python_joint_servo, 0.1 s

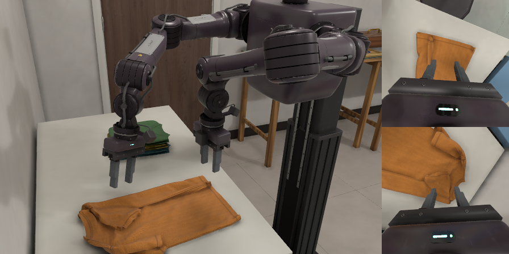R joints 90 0 -104 57 -63 2 28, 613 59 138, 21 17 -96, 83 48 27, 45. L joints 102 28 -113 122 -70 0 12, 356 80 139, 0 0 -100, -17 99 0, 45. Torso joints 753. Base. Camera 774 839 685, -38 -81 -44, -91 42 1
right.servo_j([1.566, 0.008, -1.809, 0.988, -1.100, 0.035, 0.487])
right.gripper.move(0.045)
left.servo_j([1.777, 0.483, -1.971, 2.128, -1.218, -0.008, 0.207])
left.gripper.move(0.045)
torso.move(0.753)
base.move(0.000, 0.000, 0.000)

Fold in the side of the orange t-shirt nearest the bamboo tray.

right.servo_j([1.613, 0.017, -1.784, 0.982, -1.242, 0.105, 0.521])
right.gripper.move(0.050)
left.servo_j([1.830, 0.618, -1.987, 2.113, -1.237, 0.042, 0.155])
left.gripper.move(0.049)
